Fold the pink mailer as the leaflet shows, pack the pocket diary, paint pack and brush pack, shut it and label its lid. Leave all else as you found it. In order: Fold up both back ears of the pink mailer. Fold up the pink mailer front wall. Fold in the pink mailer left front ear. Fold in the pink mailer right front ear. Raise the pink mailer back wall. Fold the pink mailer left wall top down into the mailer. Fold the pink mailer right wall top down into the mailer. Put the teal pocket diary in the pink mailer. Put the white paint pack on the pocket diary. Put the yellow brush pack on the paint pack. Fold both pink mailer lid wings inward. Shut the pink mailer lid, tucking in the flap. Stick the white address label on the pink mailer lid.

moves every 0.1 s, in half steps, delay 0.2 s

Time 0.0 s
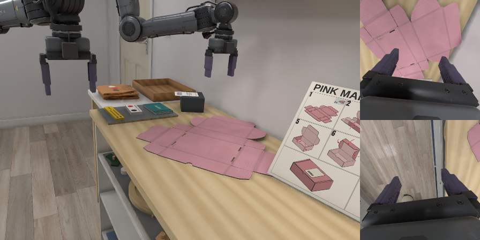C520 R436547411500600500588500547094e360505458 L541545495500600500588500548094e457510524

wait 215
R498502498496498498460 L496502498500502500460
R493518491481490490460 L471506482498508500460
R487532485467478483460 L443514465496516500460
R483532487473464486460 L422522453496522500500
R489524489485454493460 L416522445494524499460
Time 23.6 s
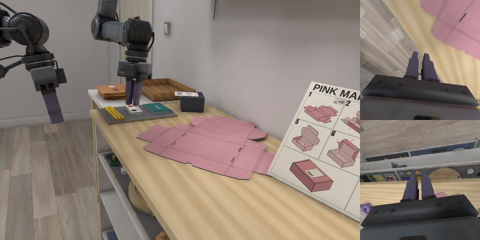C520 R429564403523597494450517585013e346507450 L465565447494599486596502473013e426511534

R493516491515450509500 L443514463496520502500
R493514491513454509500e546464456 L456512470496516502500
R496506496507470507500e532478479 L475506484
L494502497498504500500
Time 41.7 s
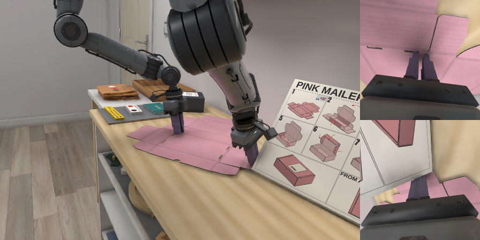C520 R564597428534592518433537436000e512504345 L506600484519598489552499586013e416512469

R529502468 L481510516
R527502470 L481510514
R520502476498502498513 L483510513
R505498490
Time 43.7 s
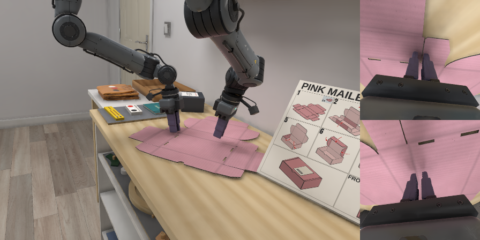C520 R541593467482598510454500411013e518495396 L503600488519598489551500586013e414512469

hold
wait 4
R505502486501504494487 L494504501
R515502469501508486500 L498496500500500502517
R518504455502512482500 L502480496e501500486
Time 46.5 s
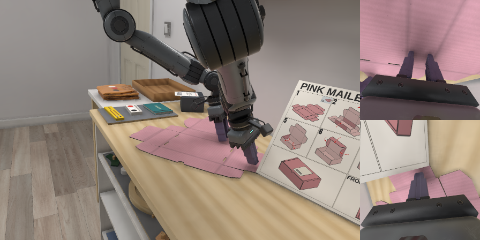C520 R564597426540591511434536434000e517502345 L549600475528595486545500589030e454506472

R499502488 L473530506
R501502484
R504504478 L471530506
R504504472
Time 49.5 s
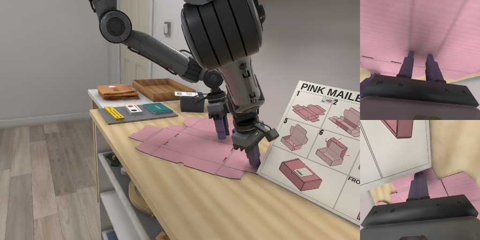C520 R565598426535592517433537436000e517502344 L548596472528595485545501589030e451507471

L494498409481504486500
L498496411483504487500e480504474
L497500421485504489500e484504495
L497504438487504489500e492502499
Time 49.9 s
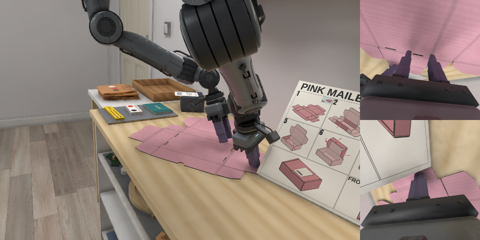C520 R565598426533593519432537436000e516502344 L547593455535590474548507588040e446509463

L497516462
L498524482496500498500
L500520496498500500500
L500514502
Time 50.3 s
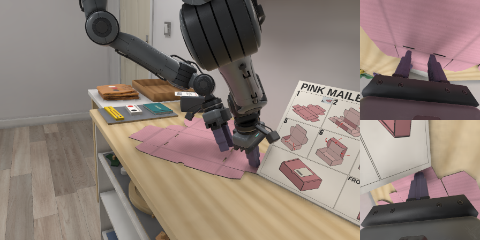C520 R565598426533593519432537436000e516502344 L546596443540585466551510586040e444509462

L496514500
L490518497
L482522498
R500502498 L476528498
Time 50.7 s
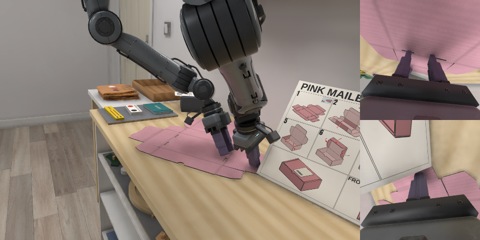C520 R565598426533592519432537436000e516502344 L546599443540585466551510586040e446509463

R503502492 L470534499
R505502488 L464540501
R505502484
R503502486
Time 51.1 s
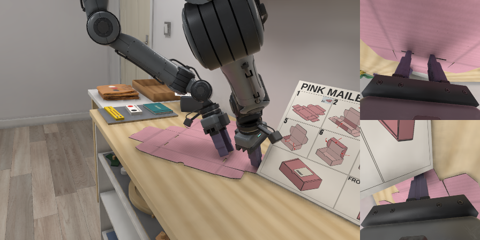C520 R567598426533592519433537436000e516502344 L546599443543584466551508586040e444509463

R505502484 L464540501
R508502479
R510500479
R510496479
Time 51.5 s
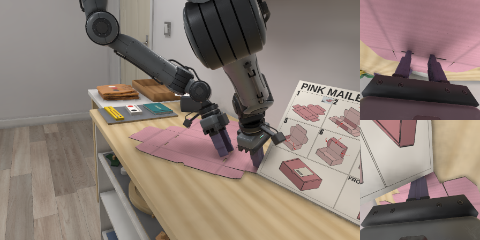C520 R567598425533592520433537436000e517502343 L546599443545583466552507585040e443509463

R510492479
R510488479
R510486479
R510486479
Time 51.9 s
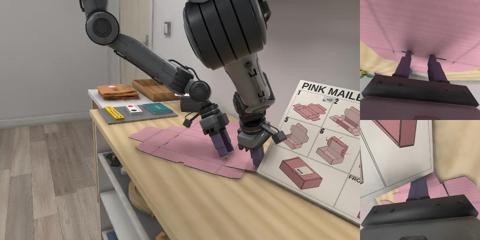C520 R567597425532593520433537436000e517501342 L546599443545583466552507585040e443509463

R510486479
R510484479
R512482477
R512482477
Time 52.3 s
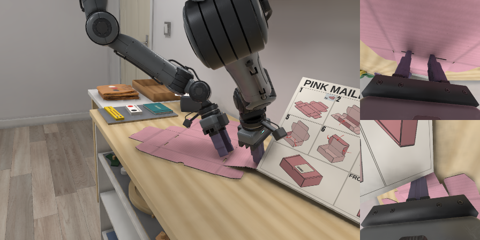C520 R567594425532593520433537436000e517501341 L546599443545583466552507585040e443509463

R514480477
R516478477
R514480479
R494508497500500500500 L500500496500500500500
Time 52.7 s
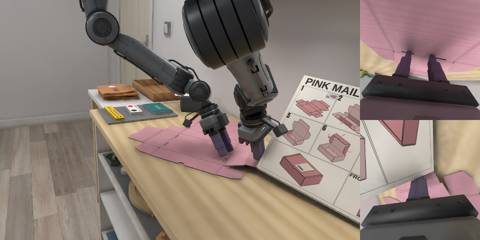C520 R567592424531593521433537436000e517501339 L546599443545583466552507585040e443509463

L500500496
L500502496498500502500
hold
R500500500
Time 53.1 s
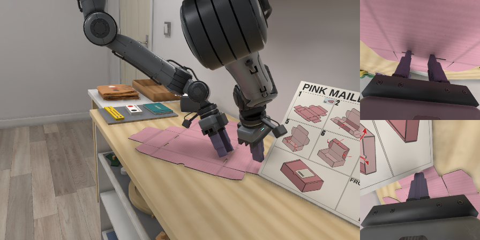C520 R566592424531593521432537436000e517501339 L546599443546582466553506585040e443510463

L498496500500500502473
L492478503
R496500506500500500513 L477470512502500502500
R483498517 L456480524505502506500
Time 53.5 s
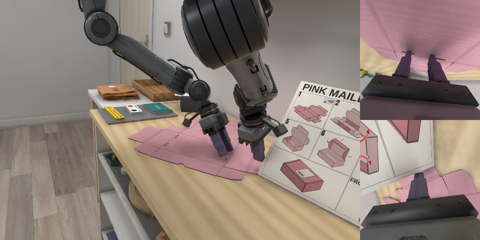C520 R566592424532593520433537436000e517501339 L545598443545583466553507585040e443509463

R469496530500500504500 L435492535509506511500
R459500537499498516500 L420498545513506513500
R452502544498498524500 L411500551515506513500
R444502549496500528500 L409500550513508515500
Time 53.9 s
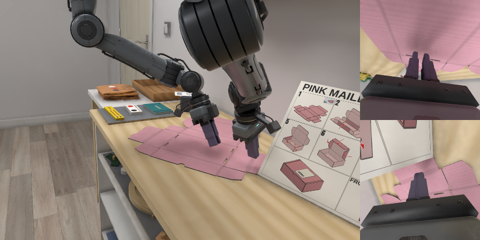C520 R562591428529594520432535436000e516502341 L534593449539587469554506584013e432511463

R437502553495500530500 L407500550513508515500
R435504555495498532500 L409500550513506513500
R437504553495498532500 L410500548513506513500e439492511
R444504549495500530500 L414500547513506513500
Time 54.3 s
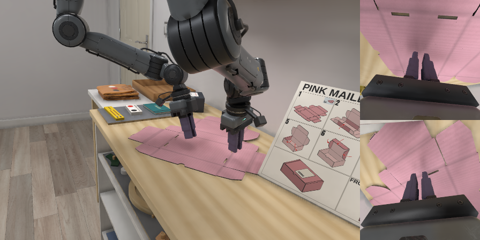C520 R549592439508598518427518435013e512506353 L514593460528593477558503581013e417512467

R454506540498500524500 L424502542511506513500
R468518525499498516500 L441510535509504511500
R481526514499498508500 L458520523507504507500
R492528505 L481528508
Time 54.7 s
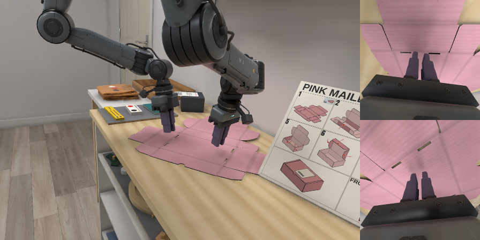C520 R537593449488598516425502434013e509506370 L496593470518597485561501579013e405510470

R498524502 L494528501500500502500
R504516498 L500520500
R502510498 L502512498
R498510498 L498510500
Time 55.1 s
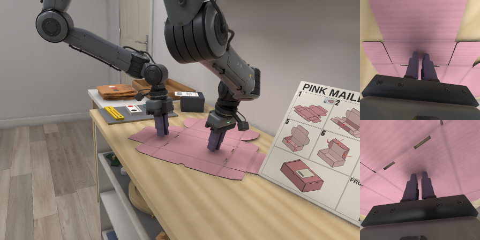C520 R536599451486598516426500433013e510506374 L492599472515598486562501578013e402509474

R496510498 L494510499
R494512496 L494510499
R493514493 L492510497
R491516493 L490512497
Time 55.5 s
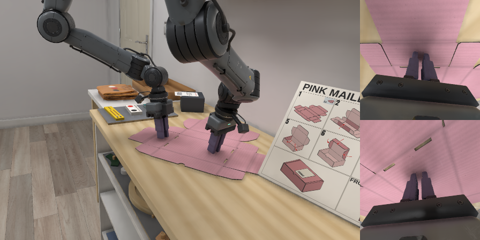C520 R536600450486598516426500433013e510505374 L492600472516598487562501578013e403509474

R487518493498502502500 L488514499
R483518490498504502500 L490514505500504502500
R475520490500506502500 L489512513500506502500
R469520489500508502500 L490512521500506502500
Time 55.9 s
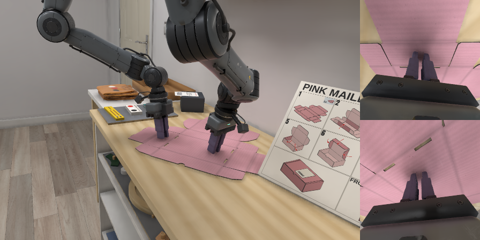C520 R536600450487598516425500434013e510505374 L492600472516598486563500578013e402509475

R463522489498510504500 L490512527502508500500
R465522491498510504500 L491512529502510500500
R467522491500510504500 L492512527502510500500
R468522493500510504500 L492512525502510502500
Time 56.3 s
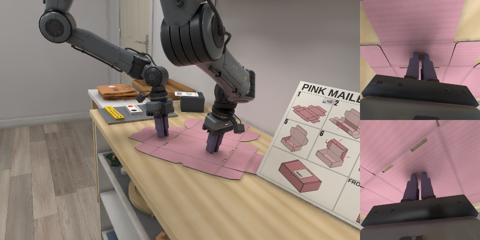C520 R534600450489598517421502439012e508507371 L492600474515598485568501574012e403509476

R496502504500500500500 L494500499500498500500
hold
R498502502 L497502492500498500500
hold
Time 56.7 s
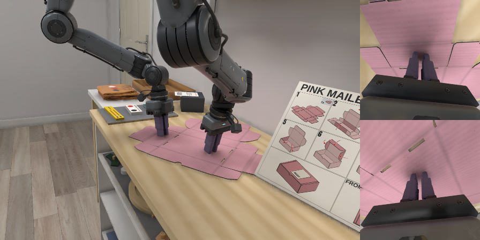C520 R533600450490598516420502440013e506507370 L491600476515598484569501572013e404509477

hold
R502480498500500500487 L504480498500500500527
R506458495500500498500 L512464497
R525454490501500490500 L533468493498496498500
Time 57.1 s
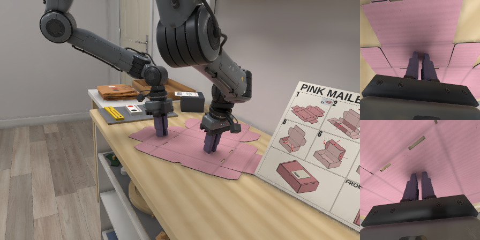C520 R533600450489598517420501440013e507507371 L491600475515598484569501572013e404509476

R548462484500500482500 L555484491498492498500
R568466478500500474500 L577492487498490498500
R583468473501500468500 L592496486498488496500
R587470469501500466500 L596498484499488494500
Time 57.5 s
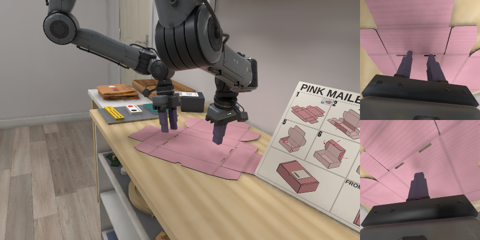C520 R540590447499599517421509440000e507508365 L500594474516597484566501575040e407510474

R585470469501498466500 L598498482498486496500
R579472471501498468500 L602496483496486496500
R571476468501500470500 L602496485497486494500
R557480467500500482500 L594498486498488496500
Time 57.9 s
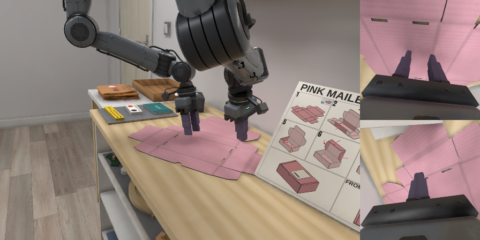C520 R558583441524596517426529439000e515504354 L521593470521596484558501581040e424512474

R543484466501500494500 L583500487498488496500
R531488470 L569504488498490496500
R520492476 L551514490500492496500
R509496489 L528524496500496498500
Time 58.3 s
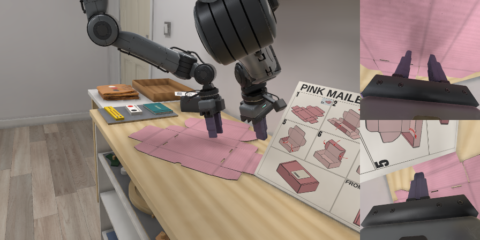C520 R570579433535592517430538440000e521500346 L542593467526595484550500586040e442510473

L510528501
L500522502
L498514500
L496512498
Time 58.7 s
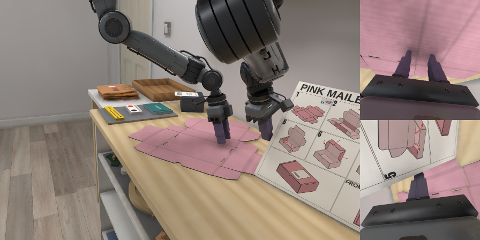C520 R572578431534592518430538440000e522499343 L547598466527595485548500588040e451507474

R500500500 L492512497
L486516497
L482522496
L476526496
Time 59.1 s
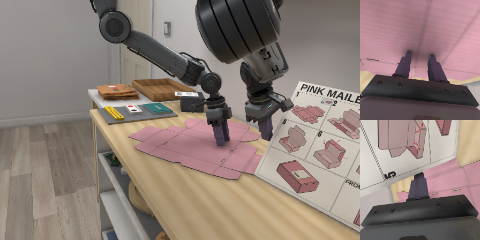C520 R572578431534592518430538440000e522499343 L547600466528595485548500588040e451507474

L474530498
L472530498
hold
hold
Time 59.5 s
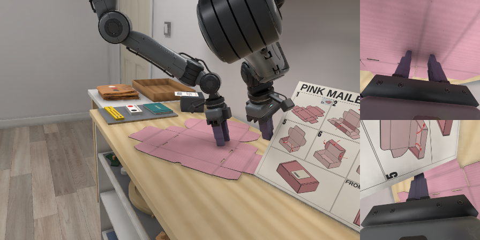C520 R573578431534592518430538440000e522499343 L547600466529594485548499588040e450507474

hold
hold
R490502497
R488502495
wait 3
